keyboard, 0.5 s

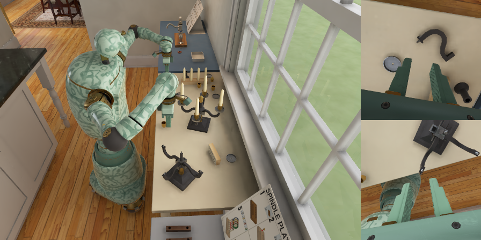R -50 707 757, 0 100 0, -1 0 -100, 28. L -92 861 1457, -1 100 -1, 4 1 100, 30. Base. Camera 1023, 0 68 74, 100 0 0

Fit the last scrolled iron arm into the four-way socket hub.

R> a4 r18 w7 q4 L> a5 f72 w54 q3
